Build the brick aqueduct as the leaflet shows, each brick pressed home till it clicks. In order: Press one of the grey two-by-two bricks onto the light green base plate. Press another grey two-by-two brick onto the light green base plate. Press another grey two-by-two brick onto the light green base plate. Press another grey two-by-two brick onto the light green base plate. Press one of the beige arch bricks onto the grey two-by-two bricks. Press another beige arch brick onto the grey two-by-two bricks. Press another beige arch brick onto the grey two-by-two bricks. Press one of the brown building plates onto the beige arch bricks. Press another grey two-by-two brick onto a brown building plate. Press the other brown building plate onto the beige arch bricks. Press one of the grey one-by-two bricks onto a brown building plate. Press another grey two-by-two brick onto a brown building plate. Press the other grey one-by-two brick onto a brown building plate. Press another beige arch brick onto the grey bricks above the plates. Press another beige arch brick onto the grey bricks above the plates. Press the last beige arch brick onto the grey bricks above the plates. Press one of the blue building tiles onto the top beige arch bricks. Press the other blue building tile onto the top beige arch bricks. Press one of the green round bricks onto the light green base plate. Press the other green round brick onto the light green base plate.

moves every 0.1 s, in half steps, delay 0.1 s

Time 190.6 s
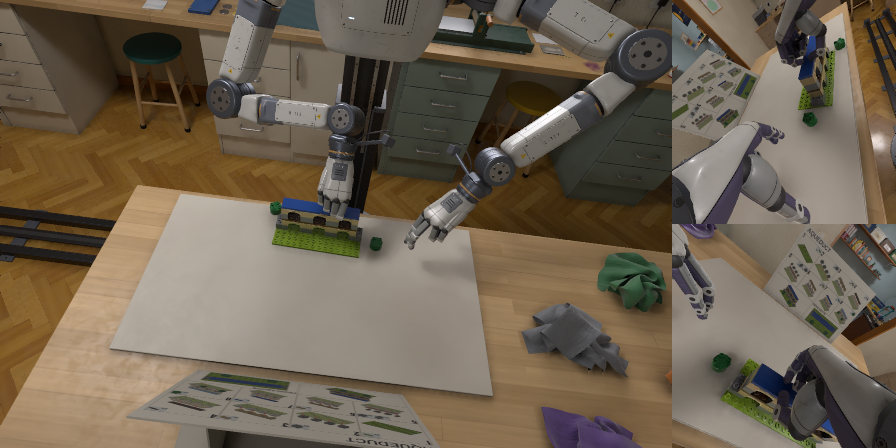C551 R517688413501600498486498401002t517534604i518561605m506543575r490540566l478539559e446654475 L572691403500600499587501550096t515512623i523394624m506394625r490460566l479461560e653590434

R499548506t501503501i500497501m500500497r500500497l501500497
R499548506t501503501i500496501m500500497
Rt501503502i500496502m500500497r500500497l501500497
R500546509t501502503i500496503m500500497r500500497l501501498
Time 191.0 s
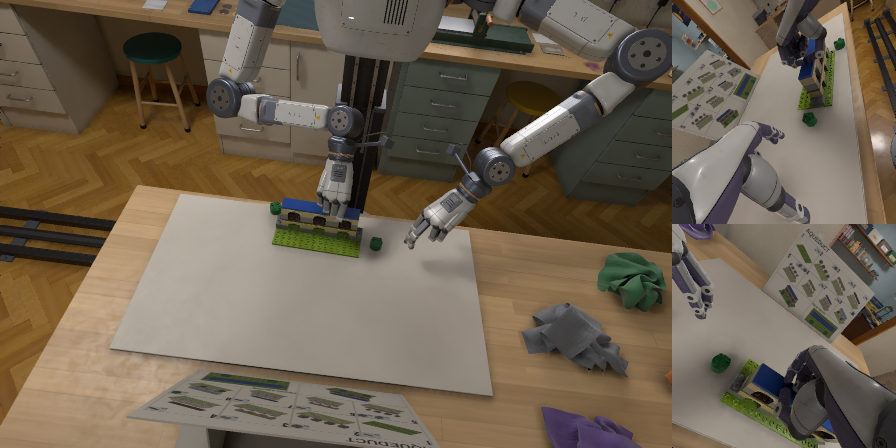C551 R516688413501600497486497401000t518538601i519560602m506543572r490540563l479539557e445654476 L572691403500600499587501550096t515512623i523394624m506394625r490460566l479461560e653590434

R502540510m500500497l501501498
R502512510m500500497r500500497l500500498
R501486507
R502482505t500498503i500498504m500500497r499500497l500500498
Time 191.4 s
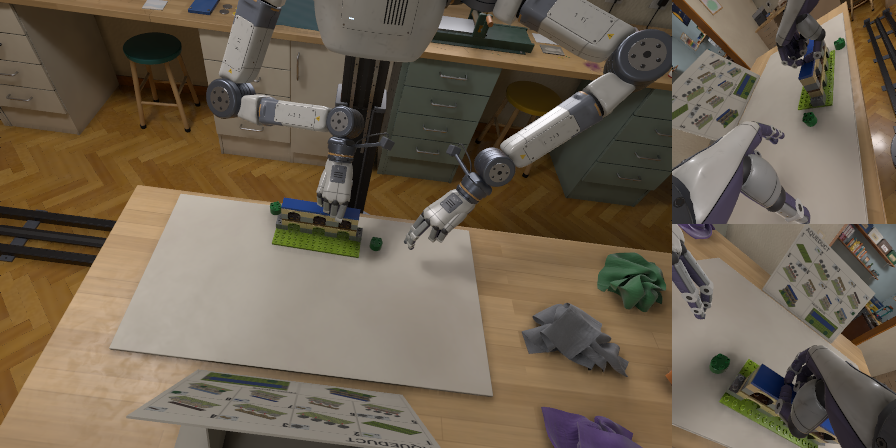C551 R516688413501600498486498401000t518541601i519559602m506544568r491540560l479540554e446655475 L572691403500600499587501550096t515512623i523394624m506394625r490460566l479461560e653590434

Rt499492504i499504504m500500502r499500507l500500506
R499494502t499493503m500500503l499501505
Rm500500506r500502505l500500505
Rm500500506r500501501
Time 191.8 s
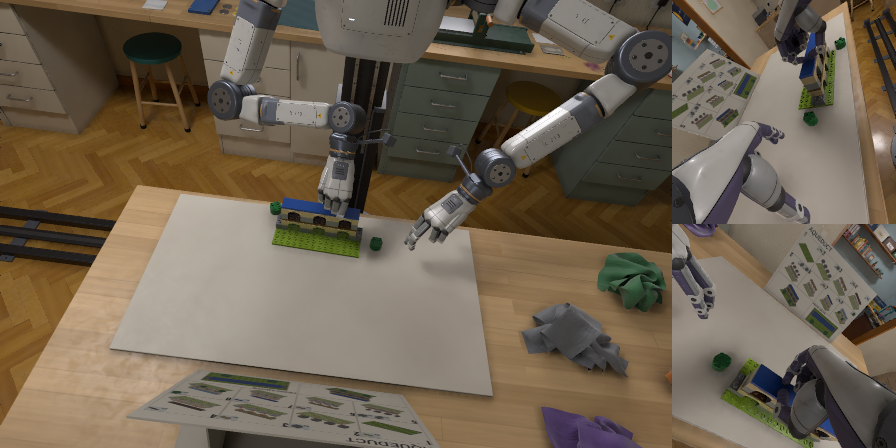C551 R517686414500600500486500401002t518535606i518560608m507543568r490539564l479539558e446655475 L572691403500600499587501550096t515512623i523394624m506394625r490460566l479461560e653590434

Rm500500502r500500501
Rm500500502
R500500500
hold
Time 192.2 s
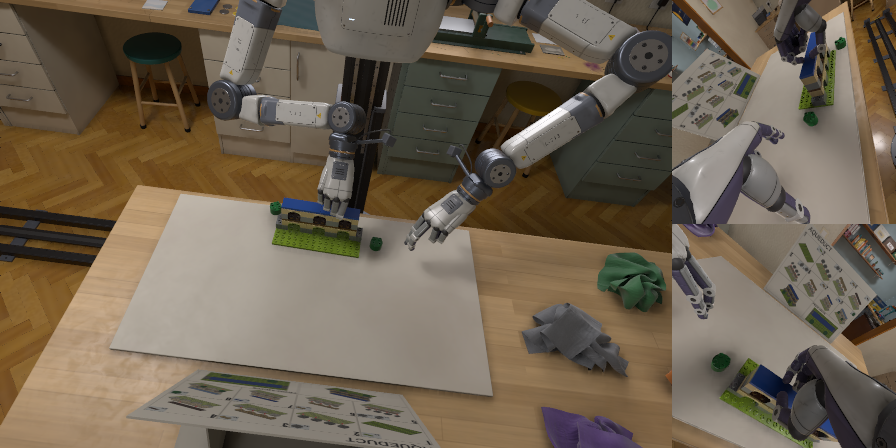C551 R516686413500600500486500401004t517533607i518561608m507543573r490540566l479539559e446654475 L572691402500600500587501550096t515512623i523394624m506394625r490460566l479461560e653590434

R501502498
R501502498
hold
hold
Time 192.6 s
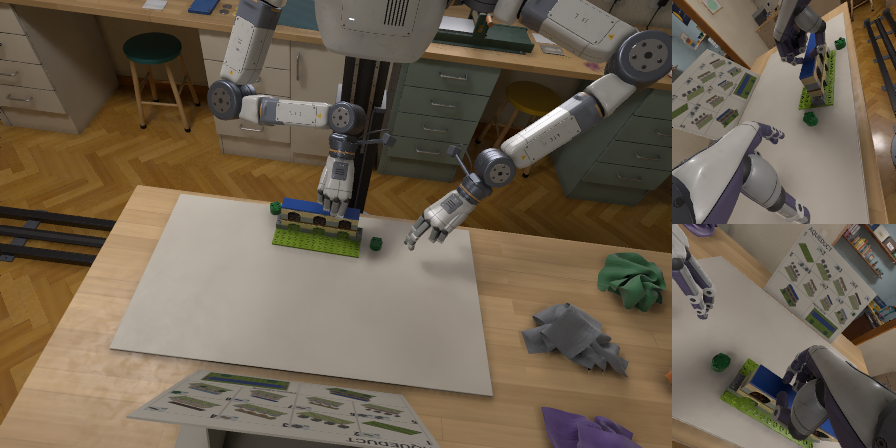C551 R516686413500600500486500401004t517533607i518561608m507543574r490540566l479539559e446654475 L572691402500600500587501550096t515512623i523394624m506394625r490460566l479461560e653590434

hold
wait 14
R488486501t500492500i499508500e485492495 L488502501500490500500t500487501i500513501m500509500
R471474502t499487500i498513499 L474502504500478500500t500483501i500516501m500512500
R441466504 L460502506501464498500t500485501i500514501m500512500
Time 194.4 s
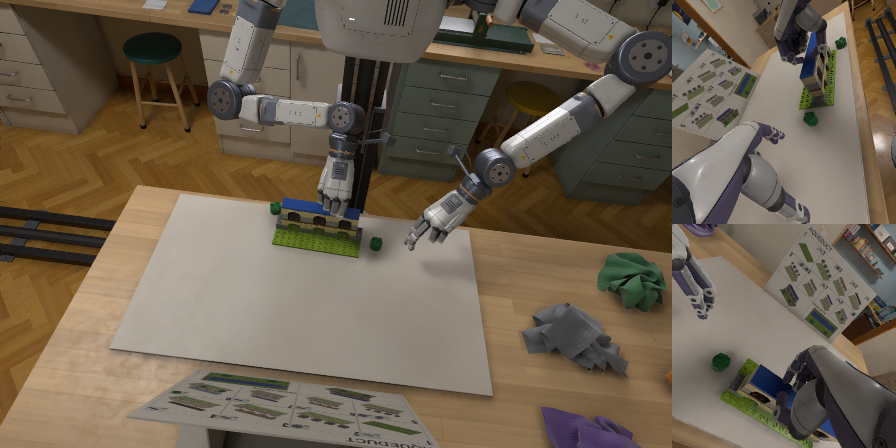C551 R516685413500600500486500401007t517531607i518563608m507543574r490540566l479539559e445654474 L571691402500600500586501552096t515509624i523398625m506396625r490460566l479461560e653591435

R416466506t499493500 L447502506501454498500t500488500i500512500m500512500
R397464508 L438502507500446500500i500506500m500512500
R391462507t500499500e402446532 L434502505499442502500i500504500m500505500
R391462507e399436533 L432502504499440502500i500502500m500505500
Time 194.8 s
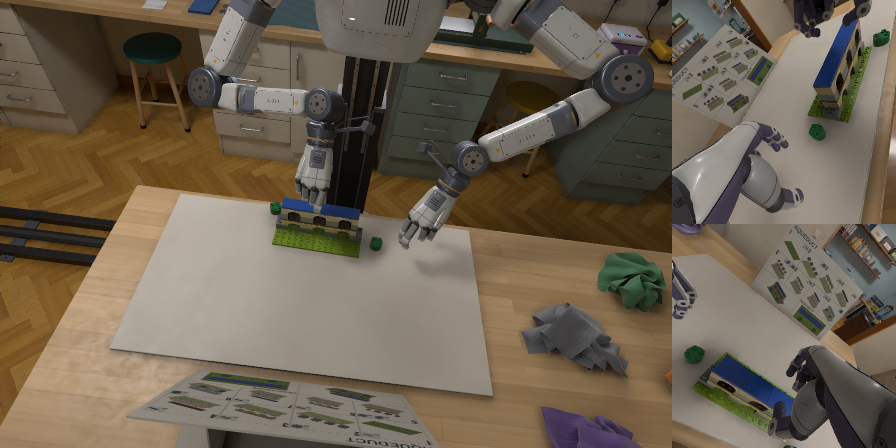C551 R501678414500600500486500401024t516519607i516574607m507543574r490540566l479539559e432648478 L561692404500600501566499575061t515491624i523416625m506413625r490460566l479461560e650605436

R391462507 L434502505498440499500t500496500i500503500m500501500l500500499
R391464507 L437504508498442499500t500499500i501501500m500503500l501500500e418572473
R393464508 L442508507500448500500
R393464508 L458518505500464500500
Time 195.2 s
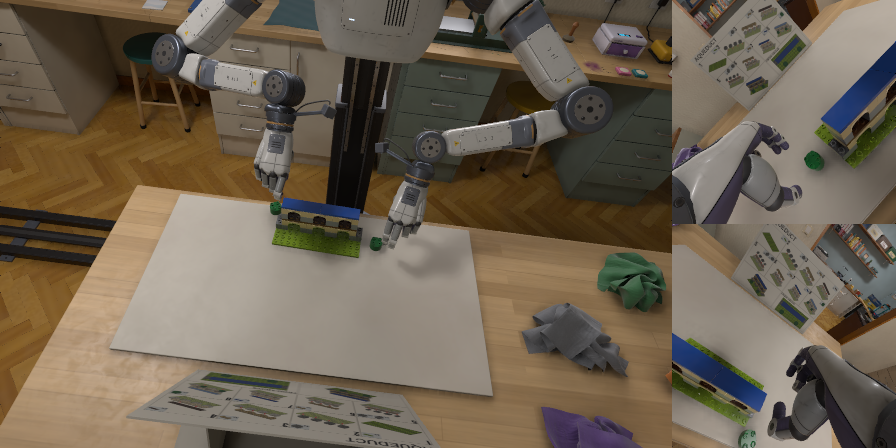C551 R479671416500600500486500401024t517519607i516574607m507543574r490540566l479539559e412634486 L548692405499600500530500595055t515487624i523418625m506417625r490460566l479461559e636620432

R393464508 L477524503501478498500
R398466506 L492520503t500501500
R405472505 L498508499
R429490505
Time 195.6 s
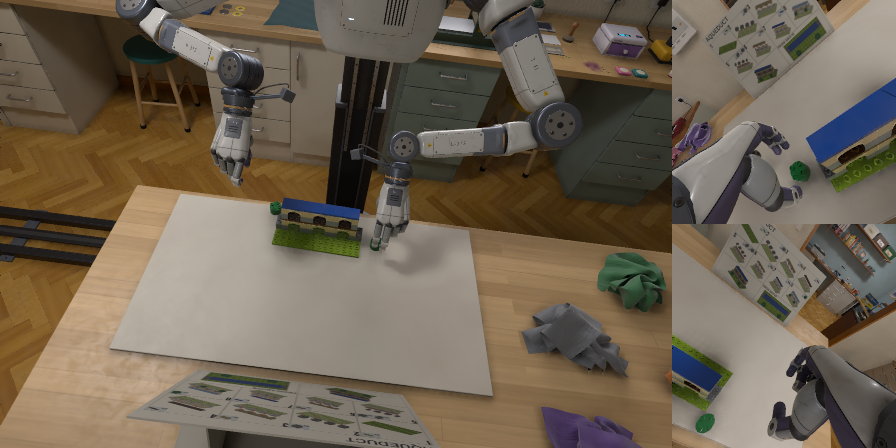C551 R457663418500600500486500401024t517519607i516574607m507543574r490540566l479539559e397610496 L542696405500600500512500599055t515488624i524418625m506418625r490460566l479461560e627628431

R456508504
R481512502
R494508499
hold
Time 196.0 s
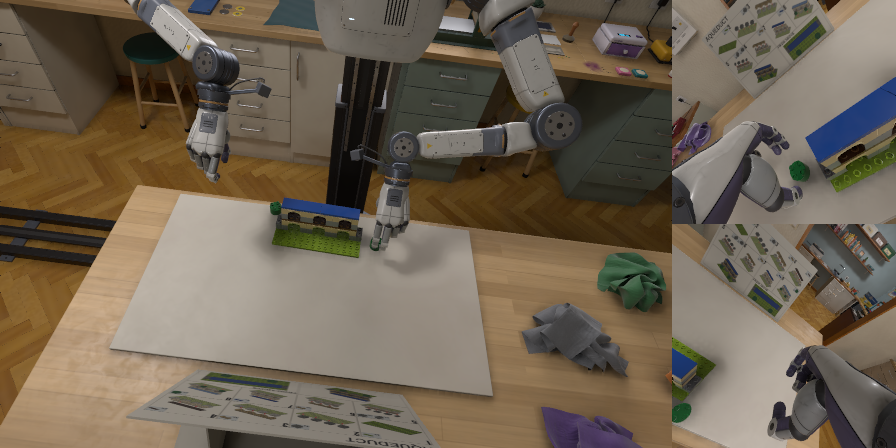C551 R447663418500600500486500401024t517519607i516574607m507543574r490540566l479539559e392596501 L542696405500600500512500599056t515489624i524418625m506418625r490460566l479461560e627628431

hold
hold
hold
L500516500t500495500i500505500m500505500
L500532500
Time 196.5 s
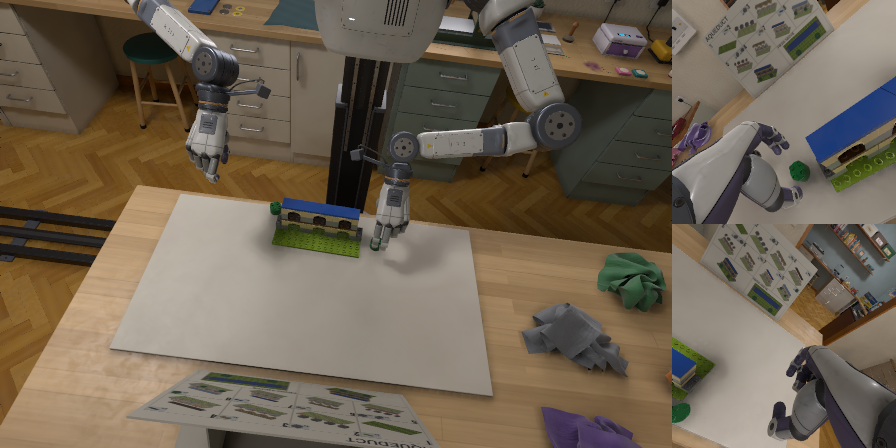C551 R447663418500600500486500401024t517519607i516574607m507543574r490540566l479539559e392596501 L542696405500600500513500599056t515489624i524418625m506418625r490460566l479461560e627628431

L499538502t500495500i500505500m500505500
L497530501t500496500i500505500m500505500
L497522501t500496500i500505500m500505500e494506499
L500514500t500496500i500505500m500505500e496502498
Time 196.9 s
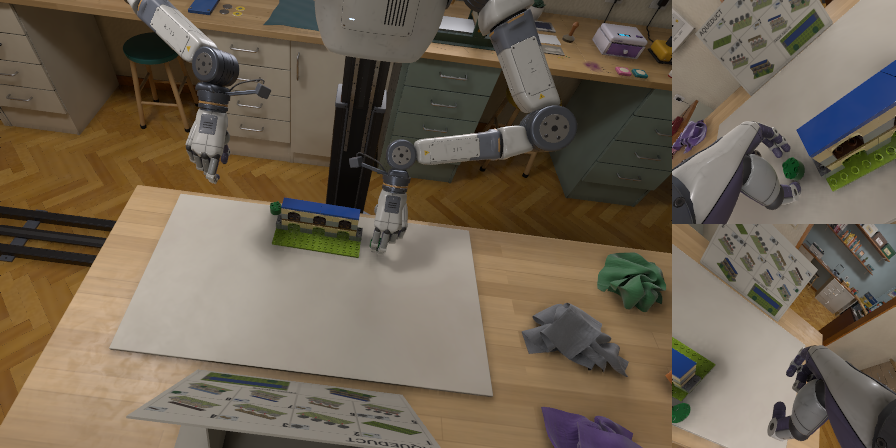C551 R447663418500600500486500401024t517519607i516574607m507543574r490540566l479539559e392597501 L542703405500600500513500599043t515483624i524425625m506425625r490460566l479461560e625631432

Lt500496500i500505500m500505500e498500499
Lt499496500i500505500m500505500
Lt499496500i500505500m500505500
Lt500496500i500505500m500505500
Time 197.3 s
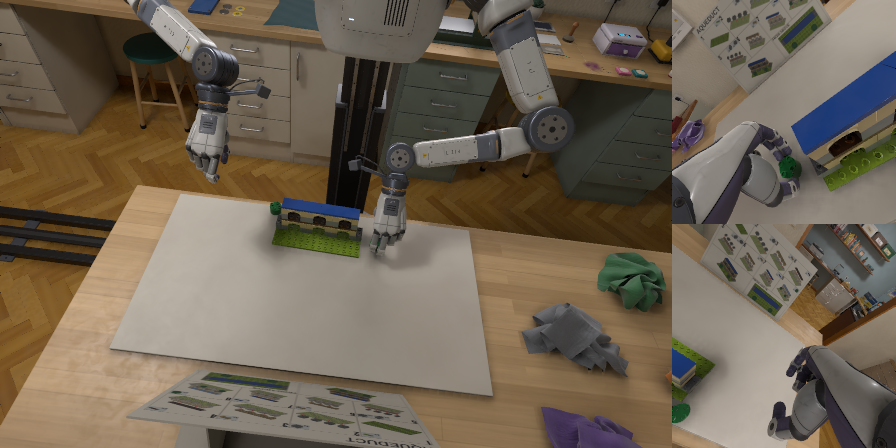C551 R447663418500600500486500401024t517519607i516574607m507543574r490540566l479539559e392597501 L542704405500600500513500599031t515478624i524431625m506432625r490460566l479461560e625631432

Lt500496500i500505500m501505500
L500498500t501500500m501500500
L500480500t501492498i499504499m500503498r500499499l500500499
L500458500t501483496i498506498m499507497r500500497l500500498
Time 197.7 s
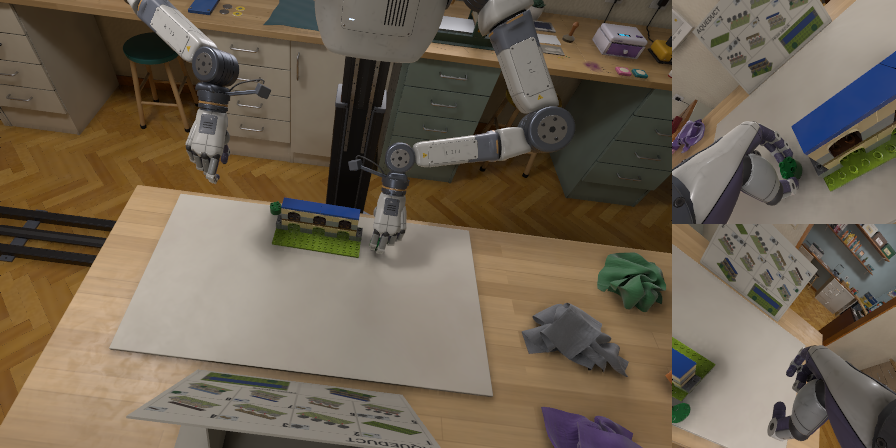C551 R447663418500600500486500401024t517519607i516574607m507543574r490540566l479539559e392597501 L542704405500600500513500599027t515477625i524435626m507435626r490460566l479461560e625631432

L500428500t501480495i498508497m499508497l500500497e511474485
L498408499500502500500r500500497e513464477
L495396498500512500500t502480495i499511497m500510497r500500497l501500497e514454474
L488404497500524500500t502479494i499512497m500511496r500500497e516450474
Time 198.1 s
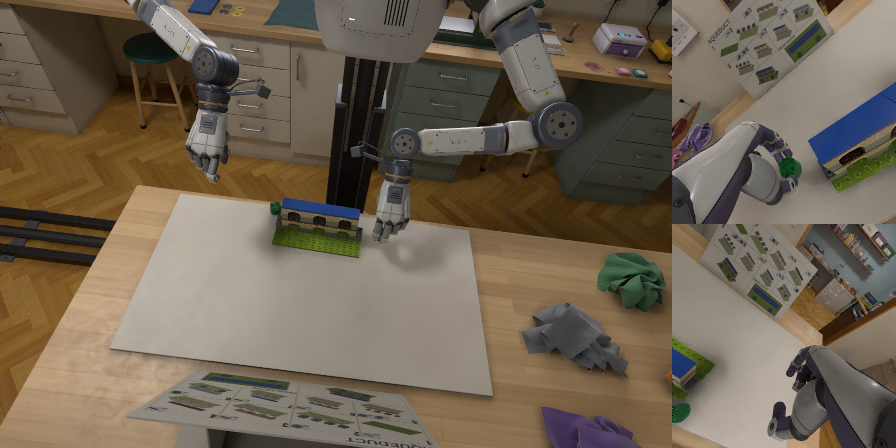C551 R447663418500600500486500401024t517519607i516574607m507543574r490540566l479539559e392597501 L542691405500600500513500599025t515474624i524435625m506435625r491460563l479461557e627626429

L478432494500540500500r500500497l500499498e517450477
L473464492500554500500m500510496r499500497l500500498
R500500500 L471486491500560500500l500500498
L471492491500560500500r500499498l500499498
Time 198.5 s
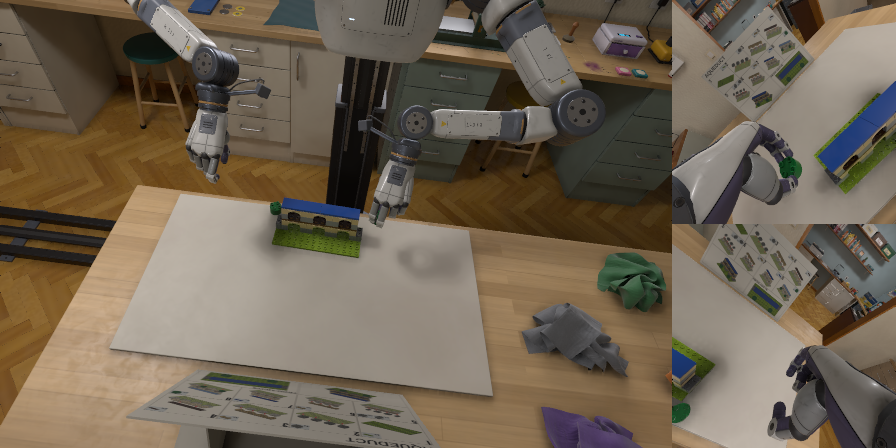C551 R447663418500600500486500401024t517519607i516574607m507543574r490540566l479539559e392597501 L538677404500600500538500593024t515474624i525435626m506435625r490460559l479460554e631616425

L471492491500560500500
L468492492500560500500e498452475
L471492491500558500500r499499499l500499499e491448472
L469490490501560503500e484444468
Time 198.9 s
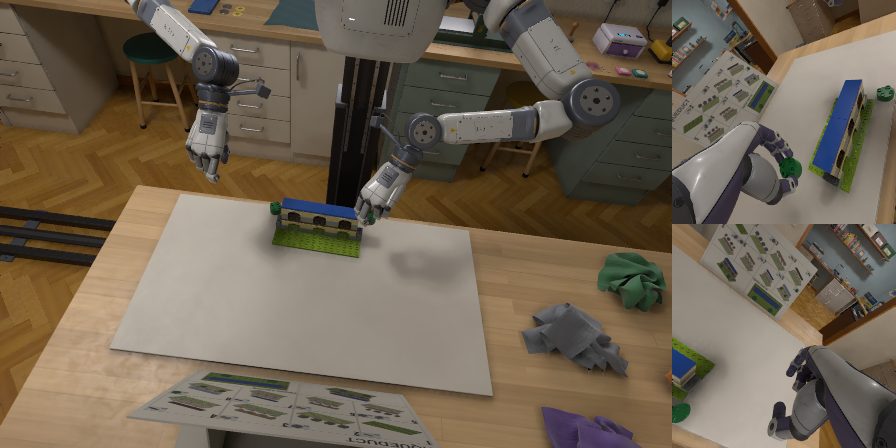C551 R447663418500600500486500401024t517519607i516574607m507543574r490540566l479539559e392596501 L532675403500600500572500569024t515474624i525435626m506435625r491459557l479459552e631608421

L471492491502560501500e476440465
L470492493500560500500r500498499e463436461
L470490493500560500500
L470494493500560500500
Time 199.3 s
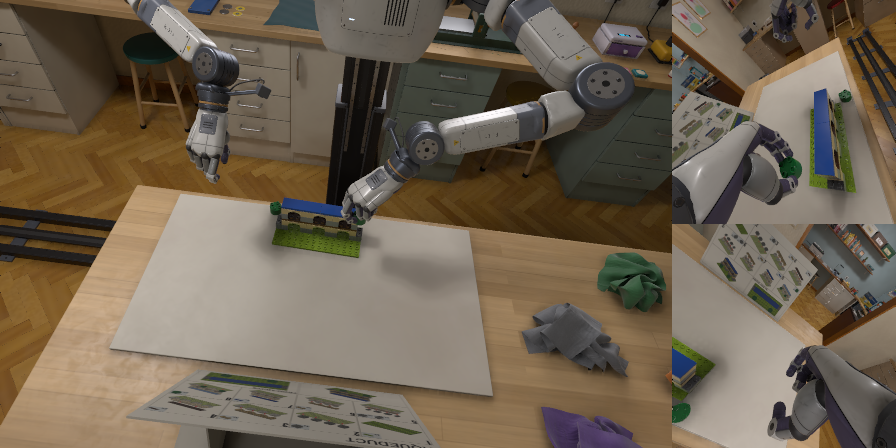C551 R447663418500600500486500401024t517519607i516574607m507543574r490540566l479539559e392597501 L526673401500600500594500534024t515474624i525435626m506435625r490458556l478458551e626596414

L472508489500558500500
L473528492500552500500
L480558495501536503500
L491584500501520503500
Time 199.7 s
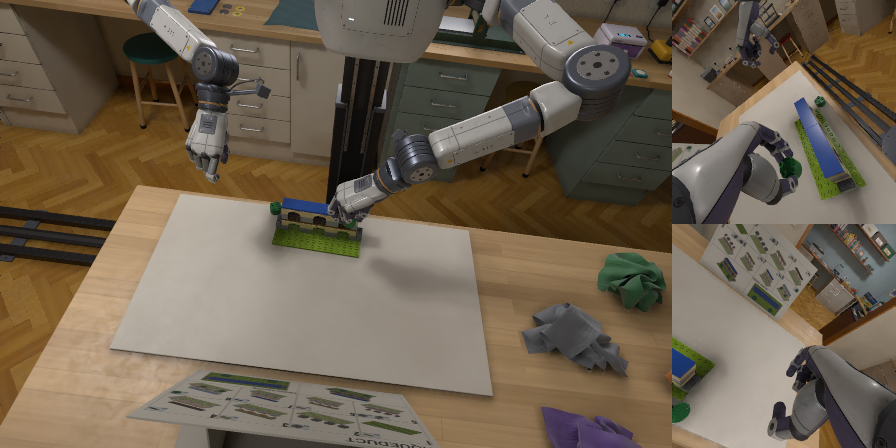C551 R446663418500600500486500401024t517519607i516574607m507543574r490540566l479539559e392597501 L519676399500600500600499491024t515474624i525435626m506435625r490457556l478458551e614592408

L499582502
L502560501e485536504
L500532500e490518502
hold
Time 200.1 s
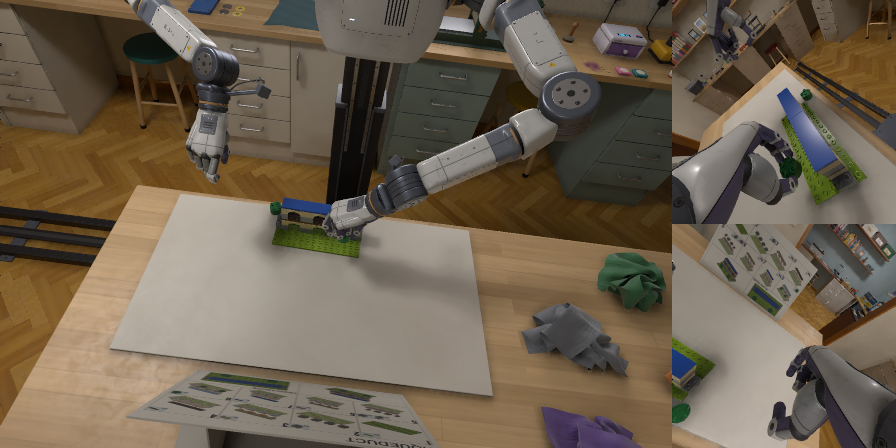C551 R447663418500600500486500401024t517519607i516574607m507543574r490540566l479539559e392597501 L519690399499600500599501486024t515474624i525435626m506435625r490457556l478458551e611600409

hold
hold
hold
hold
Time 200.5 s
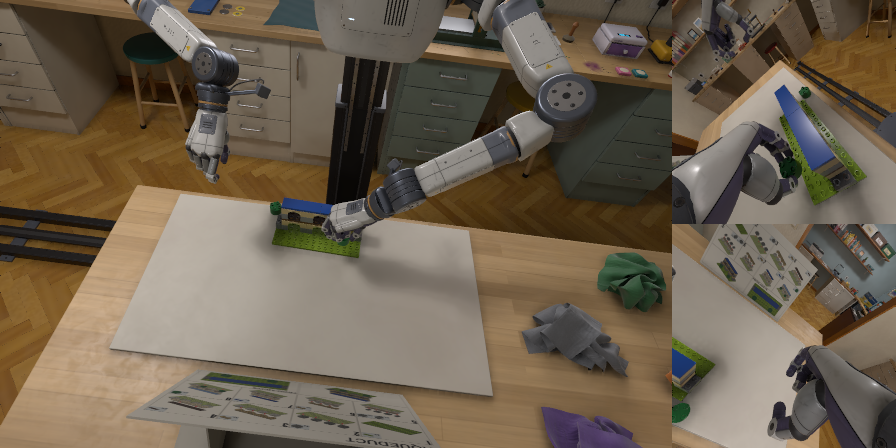C551 R447663418500600500486500401024t517519607i516574607m507543574r490540566l479539559e392596501 L519691399499600500599501486024t515474624i525435626m506435625r490457556l478458551e611601409

L498516504503500499500
L498532508503498499500
L498540508
L501538503
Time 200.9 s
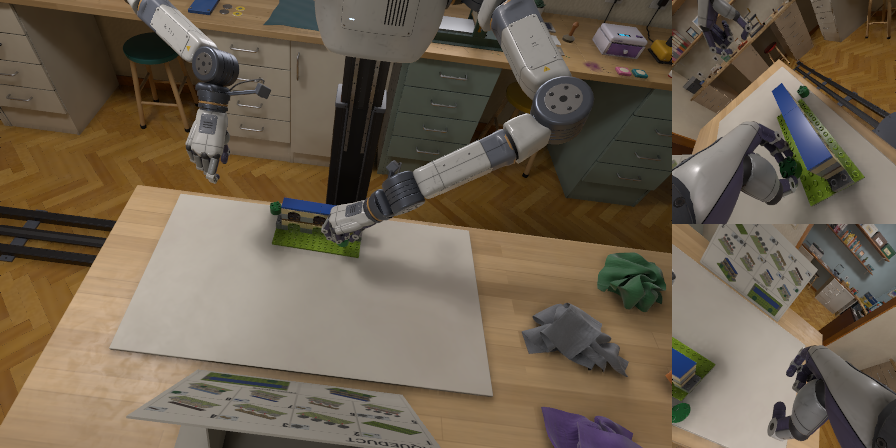C551 R447663418500600500486500401024t517519607i516574607m507543574r490540566l479539559e392596501 L519694400500600501599500487024t515474624i525435626m506435625r490457556l478458551e610604410

L499532502
L499526502
L500516504t503478493
L502510505
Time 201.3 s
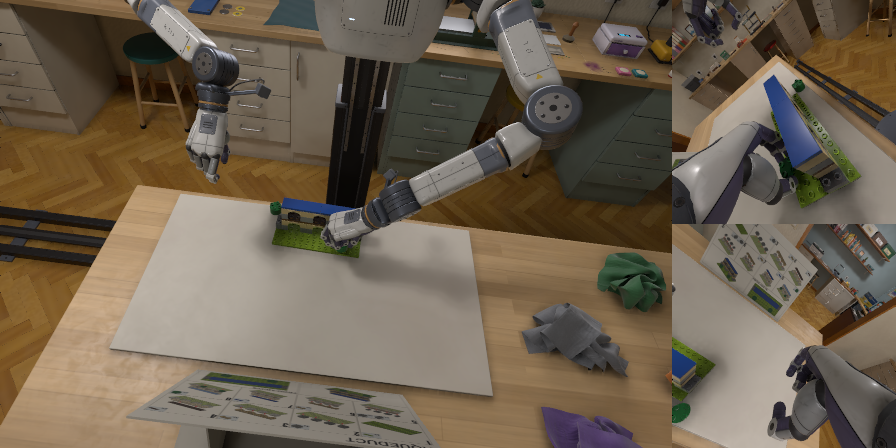C551 R447663418500600500486500401024t517519607i516574607m507543574r490540566l479539559e392596501 L519701400500600501599500487024t515474624i525435626m506435625r490457556l478458551e609609411

L500504504
L497502501
L497502497
L500502496
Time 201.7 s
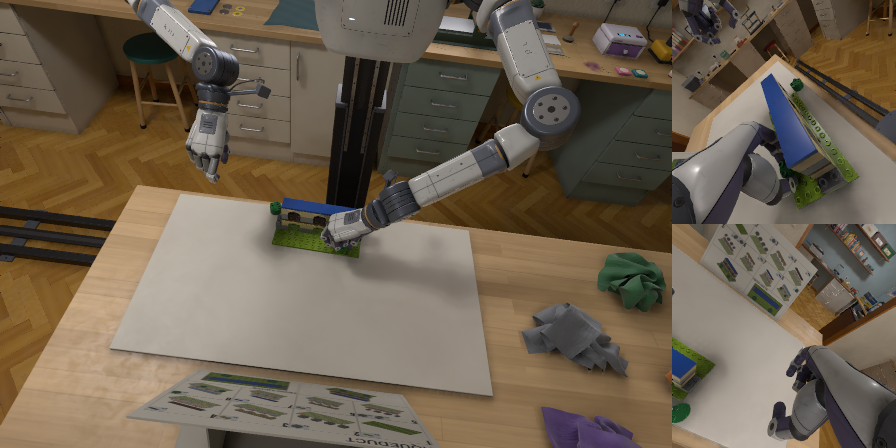C551 R447663418500600500486500401024t517519607i516574607m507543574r490540566l479539559e392596501 L519702401500600501599500487024t515474624i525436626m506436625r490457556l478458551e609609411

L503502497
L504502500
L502506501
L500510500
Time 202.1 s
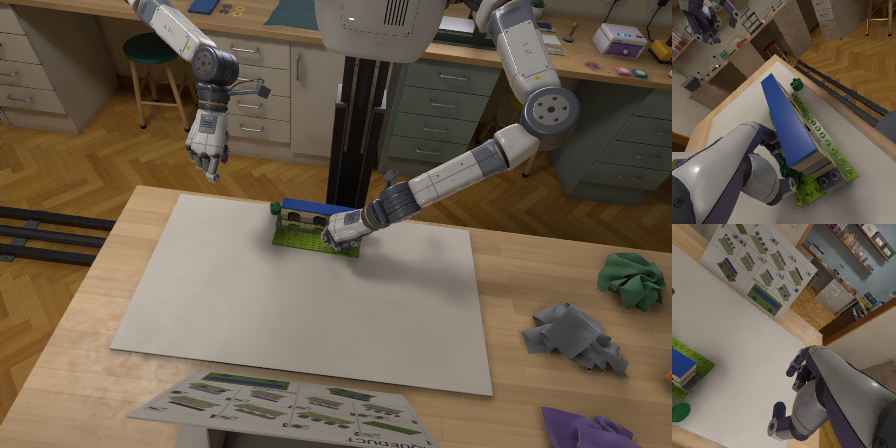C551 R446663418500600500486500401024t517519607i516574607m507543574r490540566l479539559e392596501 L519702401500600501599500487024t515474624i525435626m506435625r490457556l478458551e609609411

L500518500e493508501
L500526500e492514503
L500524500e494514504
L500516500e497510503
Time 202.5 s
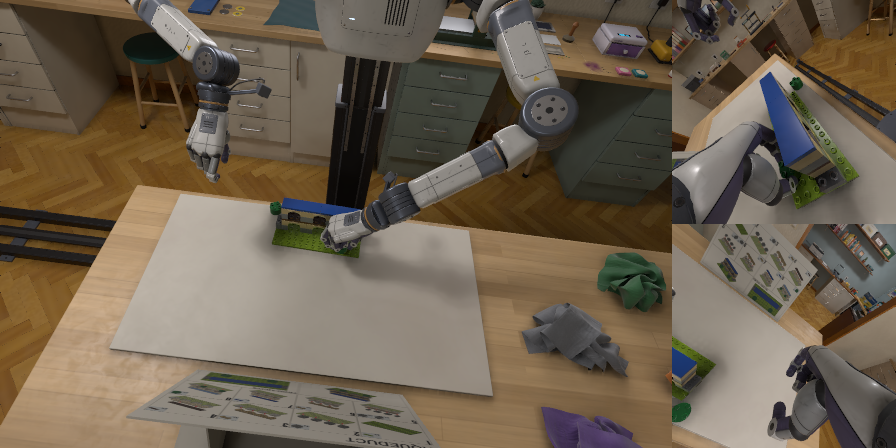C551 R447663419500600500486500401024t517519607i516574607m507543574r490540566l479539559e392597501 L519703401499600501599501487024t515475624i525436625m506436625r490457556l478458551e608610411

L502506501t504478494m500508498
L502498501
L500496500
hold
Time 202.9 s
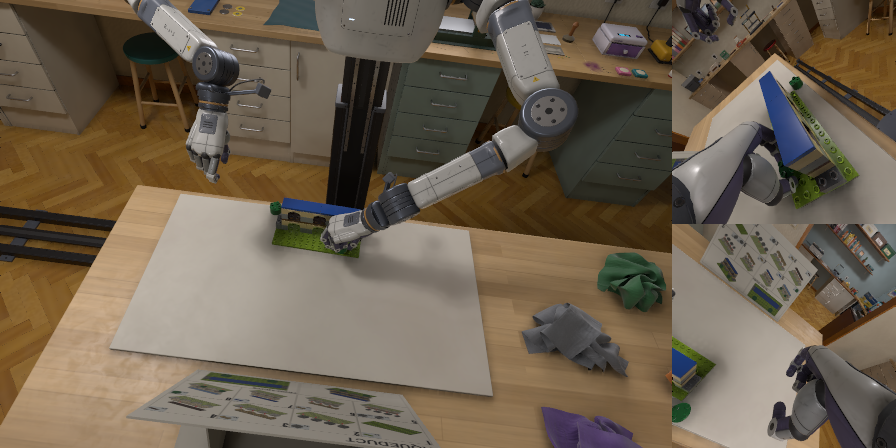C551 R447663418500600500486500401024t517519607i516574607m507543574r490540566l479539559e392597501 L519703401500600501599500487024t515474624i525435626m506436625r490457556l478458551e608610411

hold
hold
hold
hold
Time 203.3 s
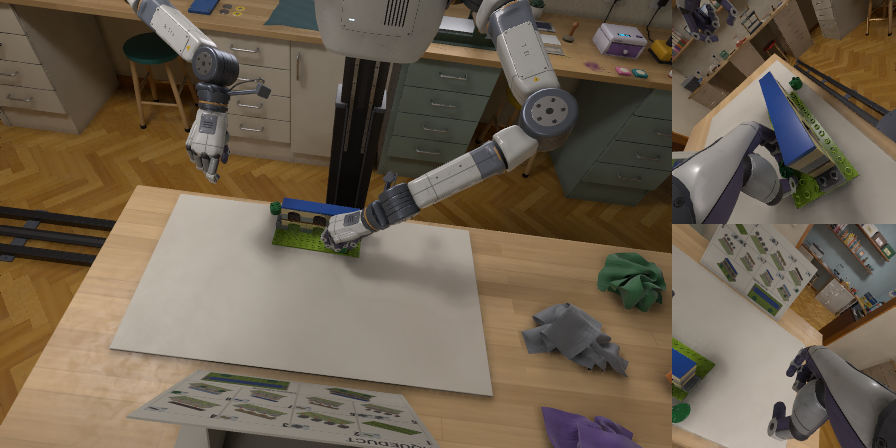C551 R447663418500600500486500401024t517519607i516574607m507543574r490540566l479539559e392597501 L519703401500600501599500487024t515474624i525435626m506436625r490457556l478458551e609610411

L498498499
hold
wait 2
L500498500t502484496i498509497m499507498
L500496500t501494499i499503499m500502499
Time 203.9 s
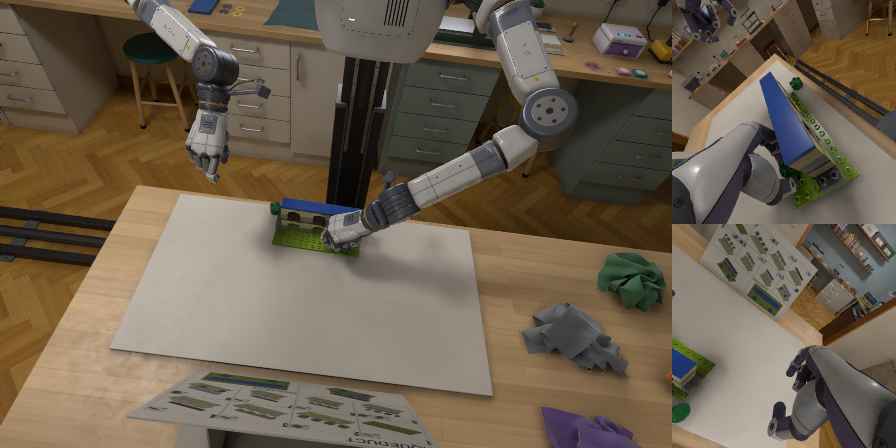C551 R447663418500600500486500401024t517519607i516574607m507543574r490540566l479539559e392597501 L519703401500600501599500487024t515474624i525435626m506436625r490457556l478458551e608610411

Lt500501500i500499500m500499500
L500494500t500503500i500497500m501497500
L500478500t500505500i500495500m500495500
L500454500t500516499i500482499m500482499r500502504l500501501e509462489
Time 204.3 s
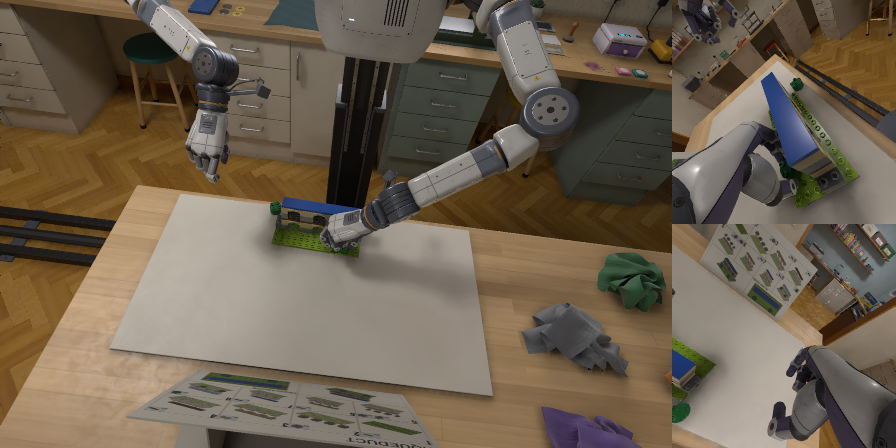C551 R447663418500600500486500401024t517519607i516574607m507543574r490540566l479539559e392597501 L519702401500600501599500487030t515477624i525433626m507433625r490457556l478458551e609609411

L501426498t500512500i499485500m500485500r500501504l500502505e517442486
L497404501t500507500r500502507l500501504e520428485
L483398512502494501500i499498500e506422483
L466406526502488501500t500499500r500499503l501500502e489424482
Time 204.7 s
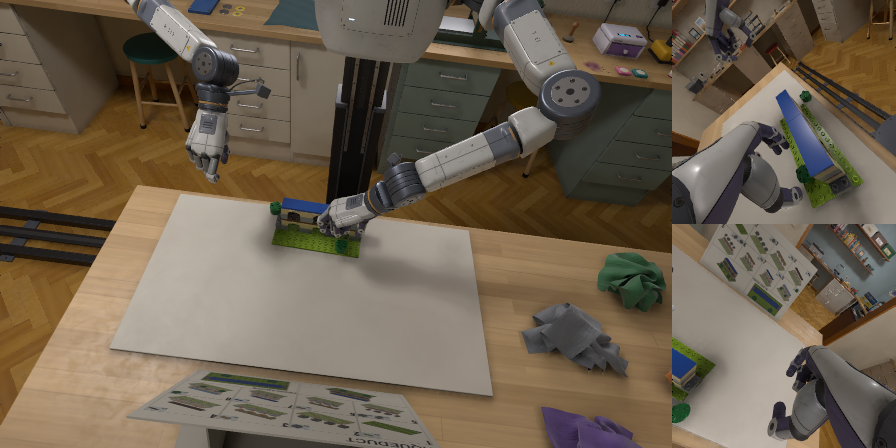C551 R447663418500600500486500401024t517519607i516574607m507543574r490540566l479539559e392596501 L518683401499600501599501489057t515489624i524417626m507418625r490460563l478460555e612595408

L443442542501480498500r500500502e467466485
L428476553501474498500r500500502l500500502e458516492
L413496559500470500500l500500502e448554498
L407500563500468500500
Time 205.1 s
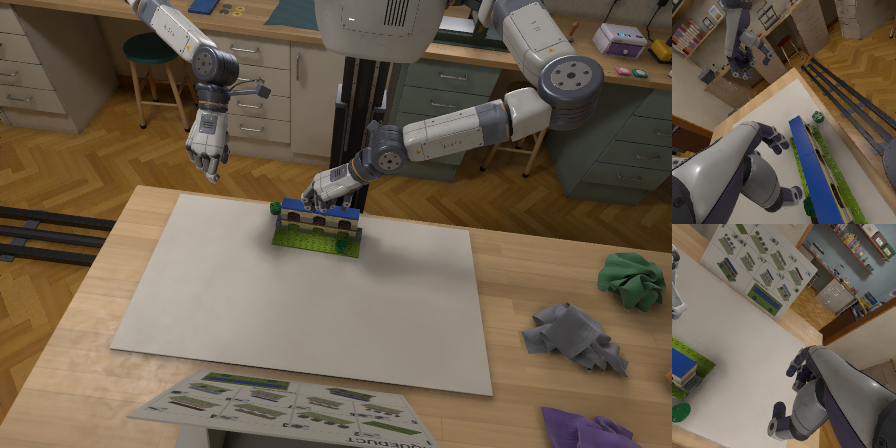C551 R447663418500600500486500401024t517519607i516574607m507543574r490540566l479539559e392597501 L506675410500600501600500502056t515489624i524417626m507418625r490459565l478460557e607591406

L404500566498466499500r500500501
L401500567497464501500l500500501
L404510566497464501500
L410528562499468502500e401574534
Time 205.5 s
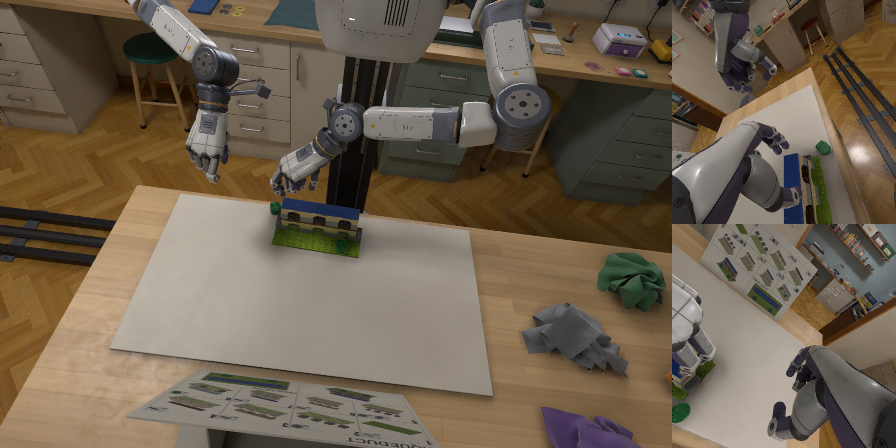C551 R447663418500600500486500401024t517519607i516574607m507543574r490540566l479539559e392597501 L485676425500600500596500528056t515489624i524417626m507418625r490459566l478460559e587611409

L433556546500476500500l501501501
L462584525498486499500
L489588510
L501570503
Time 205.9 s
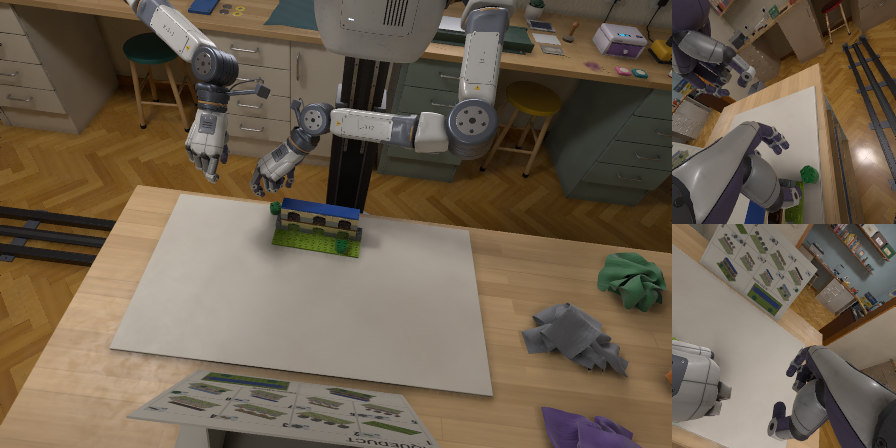C551 R446663418500600500486500401024t517519607i516574607m507543574r490540566l479539559e392597501 L475690431501600500592499539056t515489624i524417626m507418625r490459566l479461560e576624417

L502540501
L500518500
L498504499
hold
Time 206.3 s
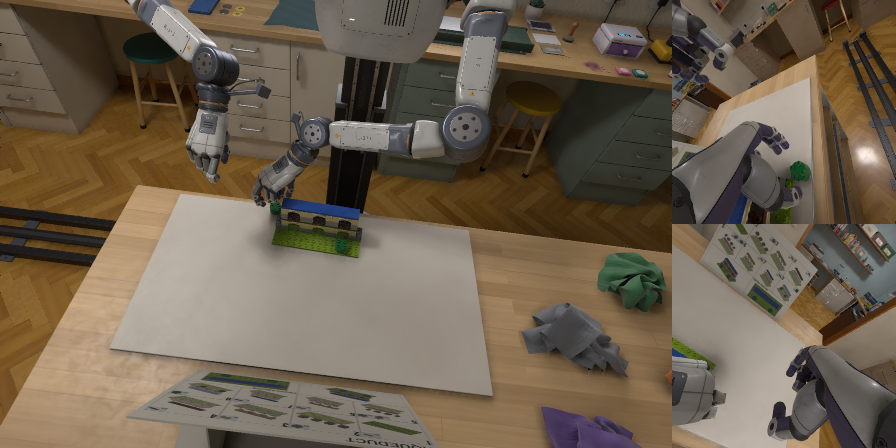C551 R447663418500600500486500401024t517519607i516574607m507543574r490540566l479539559e392597501 L475696431500600500592500539056t515489624i524417626m507418625r490459566l479461560e576627418

hold
hold
hold
L502500501
hold
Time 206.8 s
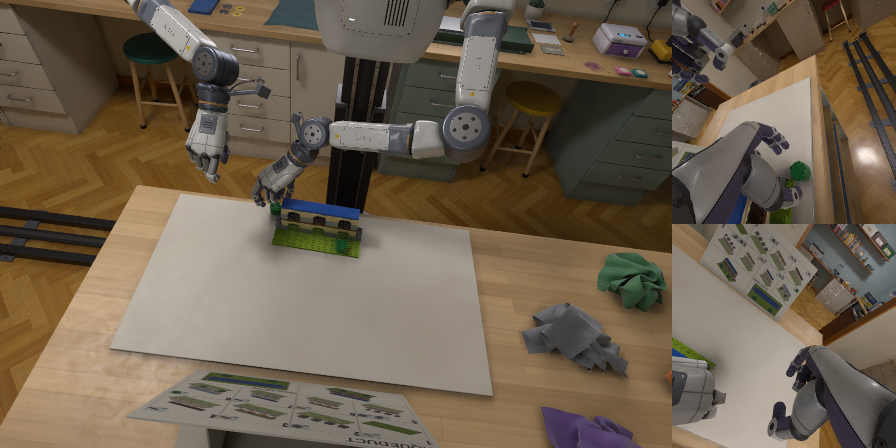C551 R447663418500600500486500401024t517519607i516574607m507543574r490540566l479539559e392597501 L475696431500600500592500539056t515489624i524417626m507418625r490459566l479461560e576627418

hold
L500504500t500499500i500501500m500501500
L500516500t500495500i500505500m500505500e498502504
L500530500e497508507
L500536500t500495500i500505500m500505500e498512510
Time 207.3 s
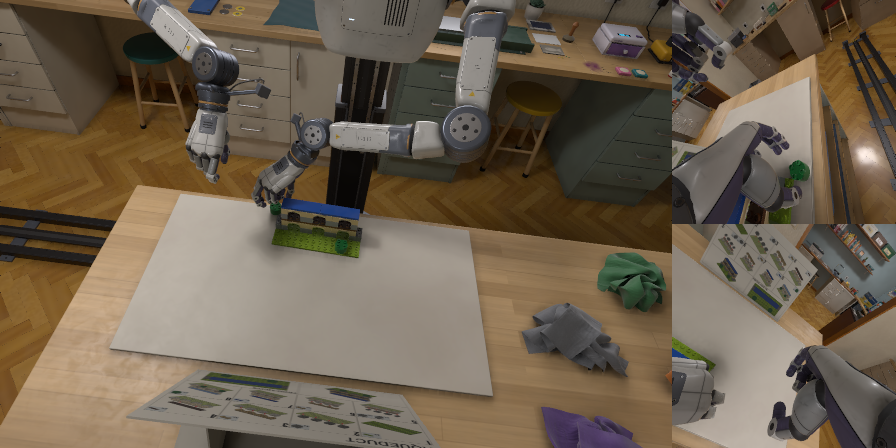C551 R447663418500600500486500401024t517519607i516574607m507543574r490540566l479539559e392596501 L475697431500600500592500539053t515487624i524419626m507419625r490459566l479461560e576627419

L500534500t500496500i500505500m500505500e498516510
L500522500t500496500i500505500m500505500e499510506
L500512500t500496500i500506500m500505500
L500504500t500496500i500506500m500505500
